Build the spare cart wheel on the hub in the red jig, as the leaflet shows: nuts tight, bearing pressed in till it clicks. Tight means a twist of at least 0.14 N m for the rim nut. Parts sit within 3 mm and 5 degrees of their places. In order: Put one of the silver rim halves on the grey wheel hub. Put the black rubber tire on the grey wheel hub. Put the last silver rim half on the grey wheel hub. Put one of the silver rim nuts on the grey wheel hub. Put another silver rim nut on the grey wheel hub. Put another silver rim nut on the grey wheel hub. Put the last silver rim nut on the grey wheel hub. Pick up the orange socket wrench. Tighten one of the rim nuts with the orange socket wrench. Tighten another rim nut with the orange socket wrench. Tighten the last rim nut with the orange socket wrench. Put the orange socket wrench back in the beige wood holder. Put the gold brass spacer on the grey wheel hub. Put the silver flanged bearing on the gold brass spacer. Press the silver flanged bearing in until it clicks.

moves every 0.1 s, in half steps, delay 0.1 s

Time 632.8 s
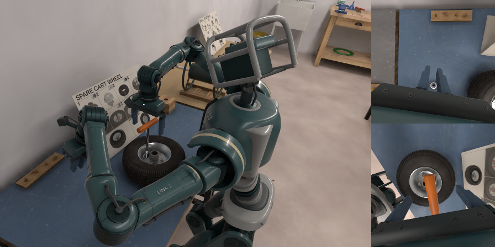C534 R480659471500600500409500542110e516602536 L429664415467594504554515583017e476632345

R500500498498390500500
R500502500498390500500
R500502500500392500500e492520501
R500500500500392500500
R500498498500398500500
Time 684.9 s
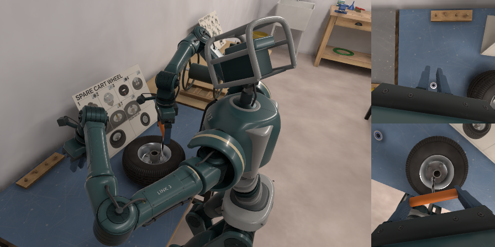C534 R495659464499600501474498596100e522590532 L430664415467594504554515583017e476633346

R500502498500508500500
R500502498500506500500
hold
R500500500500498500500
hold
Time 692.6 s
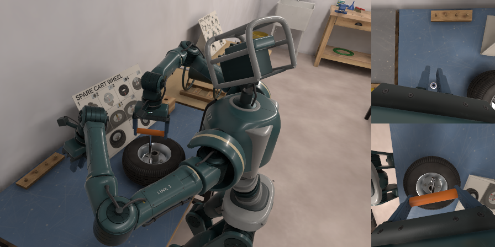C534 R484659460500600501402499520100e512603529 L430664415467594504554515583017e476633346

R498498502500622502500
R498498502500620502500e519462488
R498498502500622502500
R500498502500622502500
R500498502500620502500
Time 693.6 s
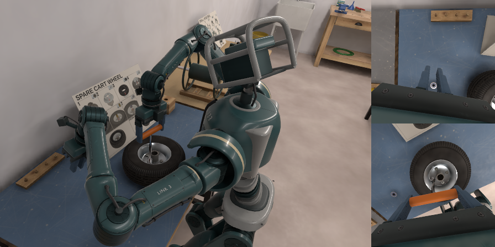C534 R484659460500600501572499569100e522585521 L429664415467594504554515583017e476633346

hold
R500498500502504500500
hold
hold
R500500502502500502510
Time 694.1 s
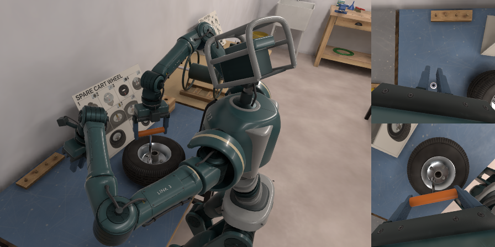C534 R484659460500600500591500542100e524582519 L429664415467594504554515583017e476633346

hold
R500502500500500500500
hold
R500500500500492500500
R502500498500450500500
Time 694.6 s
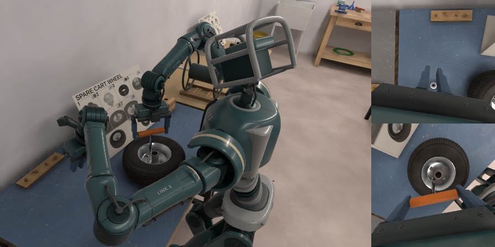C534 R484659460500600501591500542110e524582519 L429664415467594504554515583017e476633346

R502502496500404498500
R500502498500382498500
R498502500500378500500
R500500500498378500500e480534520
R502500500498376500500
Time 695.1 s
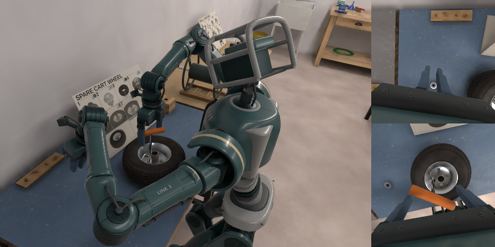C534 R484659460500600501534499594110e519590524 L429664415467594504554515583017e476633346

R500500500500376500500
R500500500500374500500
R500500500500376500500
R500500500498376500500
R500500500498376500500e487530507
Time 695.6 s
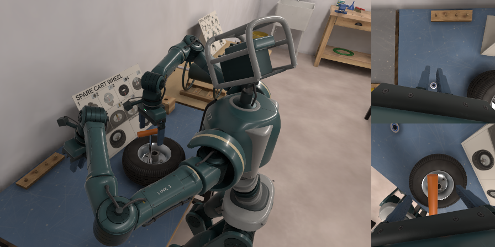C534 R484659460500600501431499572110e514599528 L429664415467594504554515583017e476633346

R500500500500376500500
R500500498500374500500
R500502498500382500500
R500500500500424500500
R500500500500470500460
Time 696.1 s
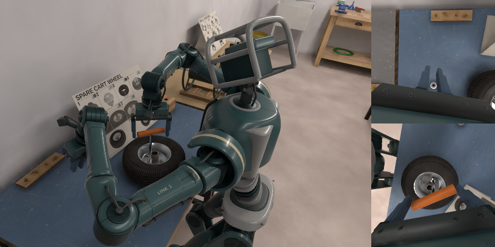C534 R484659460500600501404500471110e511608529 L429664415467594504554515583017e476633345

R500500500500496500460
R500500500500502500460
R500500500500502500460
R500500500500508500490
R500500500500550500490
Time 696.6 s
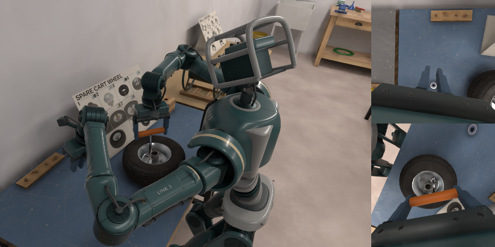C534 R484659460500600501409500459100e510609529 L429664415467594504554515583017e476633346

R500500500500596500490
R500500500500620500500e514466495
R500500500500624500500
R500500500500624500500
R500500500500624500500
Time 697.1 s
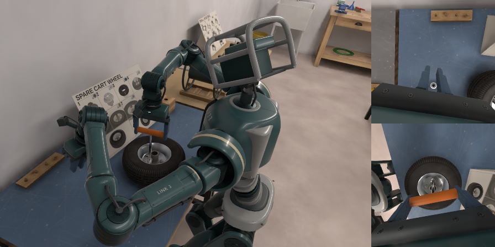C534 R484659460499600501406499535100e513603529 L430664415467594504554515583017e476633346

R500500500500624500500e519462488
R502502500500624500500
R502502500500626500500
R500502500500624500500
R500502500500624498500
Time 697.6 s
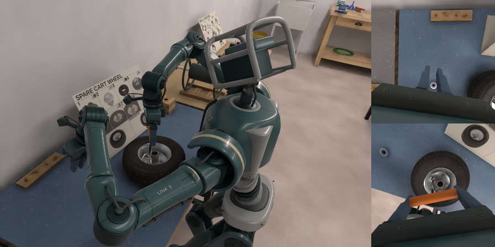C534 R484659460499600501491499600100e517593526 L430664415467594504554515583017e476633346

R500502498500624498500e523458473
R500502498500624500500
R500502500500618500500
R500502500500576500500
hold
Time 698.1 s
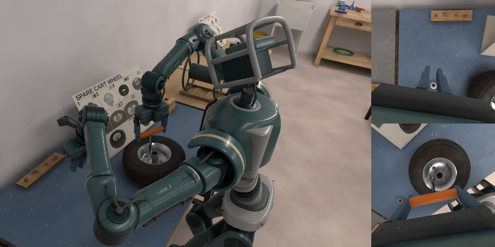C534 R484659460500600501585500553100e523583520 L430664415467594504554515583017e476633346

hold
hold
R498502500500500500510
hold
hold
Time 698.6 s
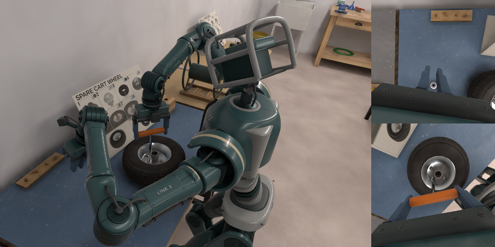C534 R484659460500600501591500541106e524582519 L430664415467594504554515583017e476633346

hold
R502498500500472500500
R502498500500424500500
R500500500500388500500
R498500500500376500500
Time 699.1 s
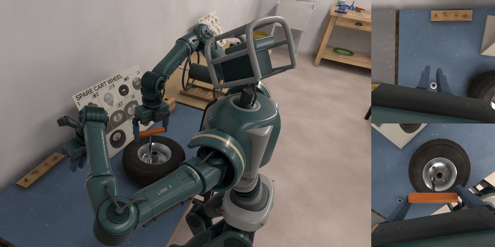C534 R484659460500600501571500570110e523584520 L430664415467594504554515583017e476633346

R500500500500376500500
R500500500498376500500
R500500500498374500500
R500500500500376500500e483532512
R500500500500376500500
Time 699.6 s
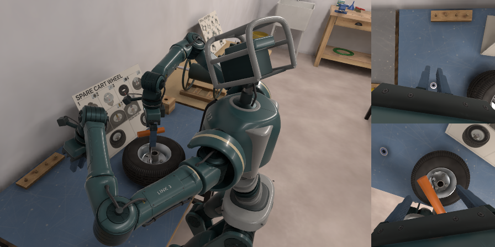C534 R484659460500600501468499595110e516595527 L429664415467594504554515583017e476633346

R500500498500376500500
R500500500498374500500
R500500500500376500500
R500500500500376500500
R500500498500376500500e490526503
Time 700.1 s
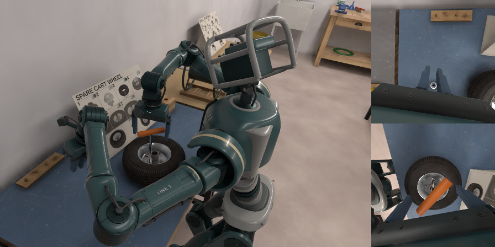C534 R484659460500600501401499512110e512604529 L430664415467594504554515583017e476633346

R500500500500404500500
R500500500500450500500
R500500500500486500460
R500500500500500500460
R500500500500502500460
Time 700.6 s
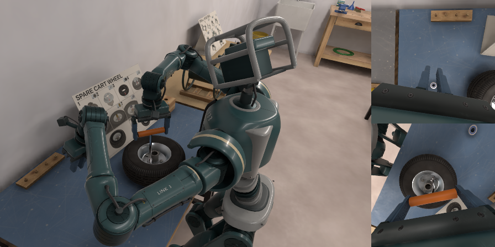C534 R484659460500600501409500458103e510609529 L430664415467594504554515583017e476633346

R500500500500500500460
R500500500500500500490
R500500500500500500490
R500500500500528500490
R500502500500574500500
R500502500500610500500
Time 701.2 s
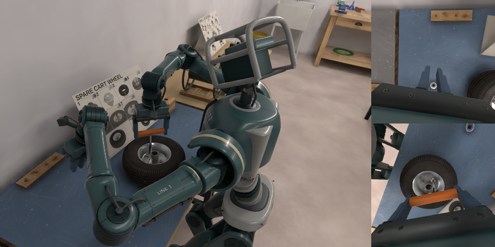C534 R484659460500600501404500471100e511608529 L429664415467594504554515583017e476633346

R500502500500624500500
R500502500500626500500e516464494
R500502500500626500500
R500502500500624500500
R500502500500626500500
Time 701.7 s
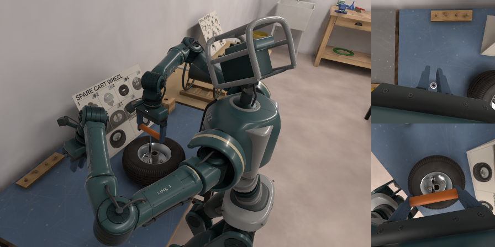C534 R484659460499600501430499572100e514600528 L430664415467594504554515583017e476633346

R500502500500626500500
R500502498500624500500e520458482
R500502498500622500500
R500502498500624500500
R500502500500624500500
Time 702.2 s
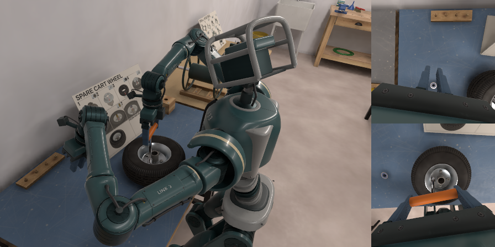C534 R484659460499600501534499594100e519590525 L430664415467594504554515583017e476633346

R500502500500624500500
R500502500500600500500
R500502500500550500500
R500502500500514500500
hold
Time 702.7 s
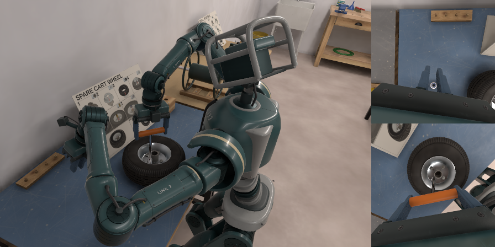C534 R484659460500600501591500542100e524583519 L430664415467594504554515583017e476633346

hold
R500502500500498500510
hold
hold
hold
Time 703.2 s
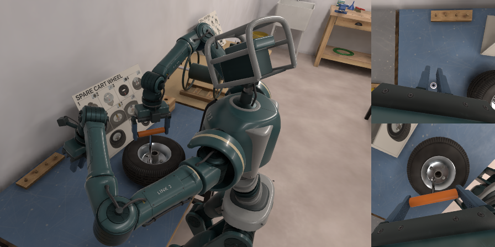C534 R484659460500600501591500542110e523583519 L429664415467594504554515583017e476633346

R500500500500474500500
R500500500500426500500
R500500500500390500500
R500500500500376500500e478536522
R500500500500374500500
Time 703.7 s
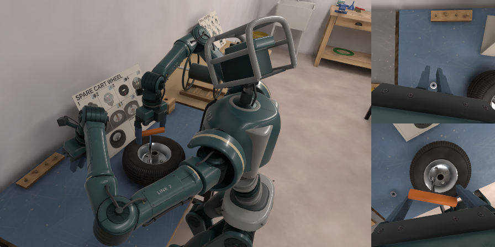C534 R484659460500600501555499584110e521587522 L429664415467594504554515583017e476633346

R500500500498374500500
R500500500498376500500
R500500500500376500500
R500500500500376500500e485530508
R500500498500376500500
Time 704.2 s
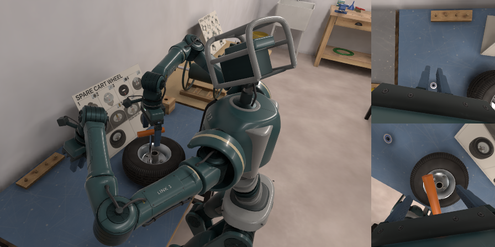C534 R484659460500600501448499585110e515598527 L429664415467594504554515583017e476633346

R500500500500376500500
R500500500500376500500
R500500500500376500500
R500500500500376500500
R500500500500402500500
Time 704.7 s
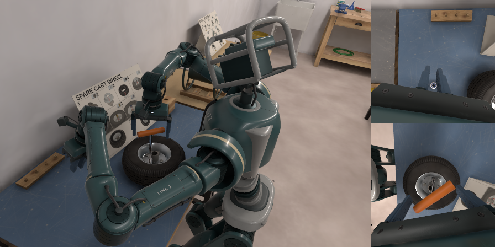C534 R484659460500600501400500490110e511606529 L429664415467594504554515583017e476633346

R500500500500450500500
R500500500500486500460
R500500500500498500460
R500500500500502500460
R500500500500502500460
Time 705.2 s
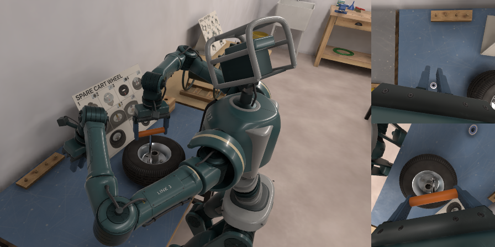C534 R484659460500600501409500458100e510609530 L430664415467594504554515583017e476633346

R500500500500500500490
R500500500500500500490
R500500500500528500490
R500500500500574500500e508478499
R500500500500610500500
R500500500500622500500
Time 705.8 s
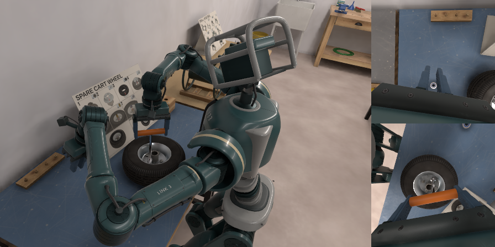C534 R484659460500600501402500480100e511608529 L429664415467594504554515583017e476633346

R500500500500624500500
R500500500500626500500e517462492
R500500500500626500500
R500502500500626500500
R500502500500624500500
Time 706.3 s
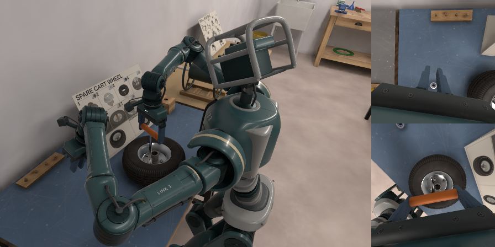C534 R484659460500600501439499580100e515599528 L430664415467594504554515583017e476633346

R500502500502624500500
R500502500502624500500e522458478
R500502500502624500500
R500502500500624500500
R500502500502624500500
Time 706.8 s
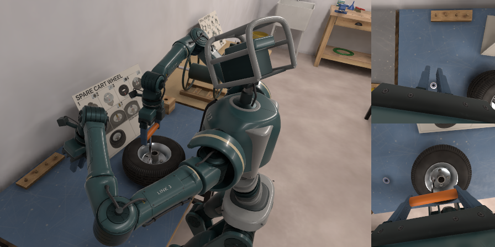C534 R484659460500600500545500589100e520589524 L430664415467594504554515583017e476633346

R500502500502598500500
R500502500500552500500
hold
hold
hold
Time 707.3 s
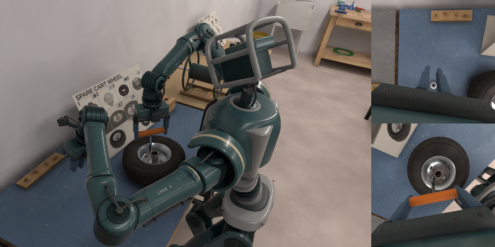C534 R484659460499600500591500542100e524583520 L430664415467594504554515583017e476633346

R500502500502498500510
hold
hold
hold
R500500500498474500500
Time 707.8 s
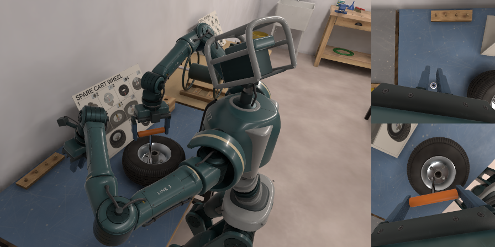C534 R484659460500600501591500542110e523583519 L429664415467594504554515583017e476633346

R500498500498426500500
R500500500500390500500
R500500500500376500500
R500500500500376500500
R500500500500376500500e482534516
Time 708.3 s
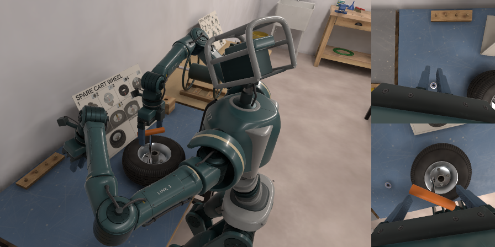C534 R484659460500600501534499594110e519590524 L429664415467594504554515583017e476633346

R500500500500376500500
R500500500500376500500
R500500500500374500500
R500500500498374500500
R500500500498376500500
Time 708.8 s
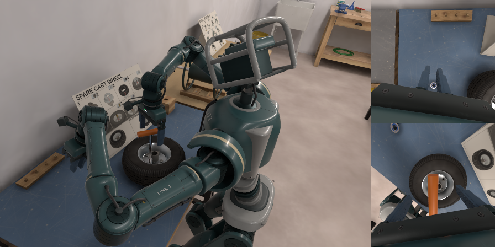C534 R484659460500600501430499572110e514599528 L429664415467594504554515583017e476633346

R500500500500378500500e488528505
R500500498500376500500
R500500498500374500500
R500502500500402500500
R500502500500450500500
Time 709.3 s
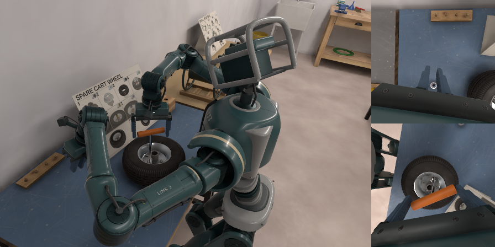C534 R484659460500600501404500471110e511608529 L430664415467594504554515583017e476633346

R500500500500486500460
R500500500500498500460
R500500500500500500460
R500500500500502500460
R500500500500502500490
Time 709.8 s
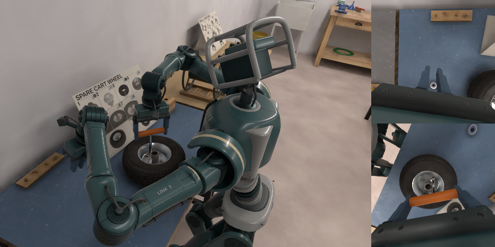C534 R484659460500600501409500458100e510610530 L430664415467594504554515583017e476633346

R500500500500500500490
R500500500500526500490
R500500500500574500500
R500500500500610500500e512468497
R500500500500624500500
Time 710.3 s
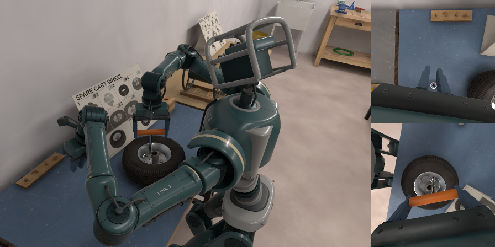C534 R484659460500600501400500491100e511608529 L430664415467594504554515583017e476633346

R500500500500626500500
R500500500500624500500
R500500500500624500500
R500500500500624500500e517462486
R500500500502626500500
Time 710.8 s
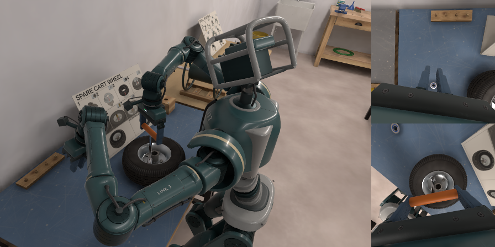C534 R484659460499600500448499586100e514600528 L430664415467594504554515583017e476633346

R500500500500624500500
R500500500500624500500
R500500500500624500500
R500500500500626500500e525458473
R500502500500624500500
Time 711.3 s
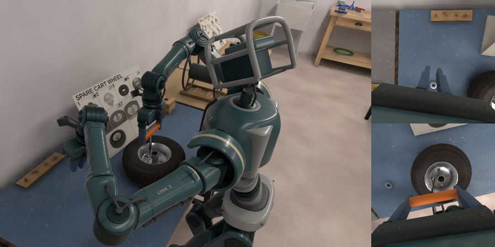C534 R484659460499600501555500584100e519590524 L429664415467594504554515583017e476633346

R500502500500598500500
R500502500500550500500
hold
hold
R500500500500498500510
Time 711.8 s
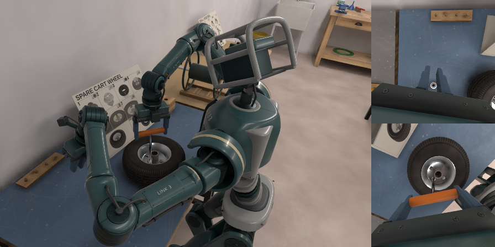C534 R484659460499600501591500542100e523584520 L430664415467594504554515583017e476633346

hold
hold
R500500500500500500500
R500500500500492500500
R500500500500450500500
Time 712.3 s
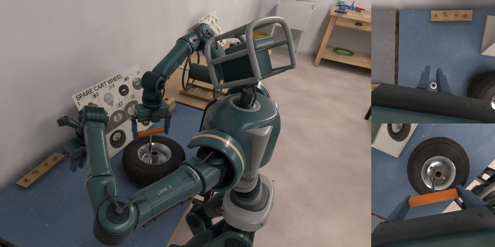C534 R484659460499600501591500543110e523584520 L430664415467594504554515583017e476633346

R500500500500404500500
R500500500500380500500
R500500500500378500500
R500500500500376500500
R500500500500376500500e481534514
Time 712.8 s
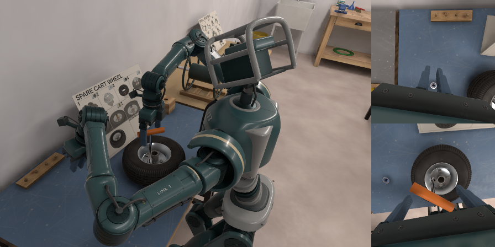C534 R484659460500600501524499597110e519591525 L430664415467594504554515583017e476633346

R500500500500374500500
R500500498500376500500
R500500498498376500500
R500500500498376500500
R500500500500376500500
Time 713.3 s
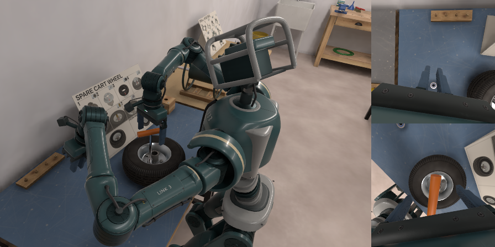C534 R484659460499600500423499564110e514601528 L429664415467594504554515583017e476633346

R500500500500376500500e488526503
R500500500500376500500
R500500500500384500500
R500500500500424500500
R500500500500470500460
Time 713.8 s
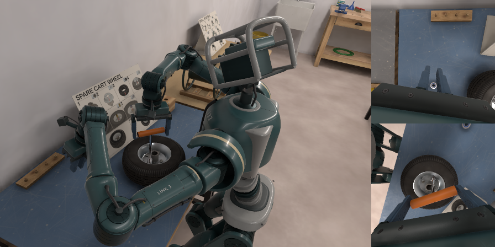C534 R484659460500600501407500464110e510609530 L430664415467594504554515583017e476633346

R500500500500496500460
R500500500500500500460
R500500500500500500490
R500500500500508500490
R500500500500550500490
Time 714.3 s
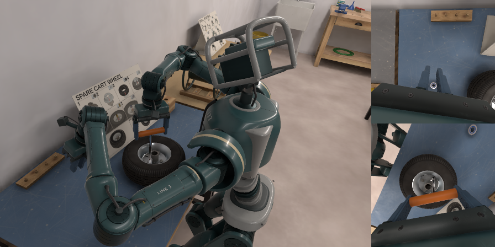C534 R484659460500600501409500459100e510610530 L430664415467594504554515583017e476633346

R500502500500596500500
R500502500500620500500
R500502500500624500500e514464495
R500502500500624500500
R500502500500626500500
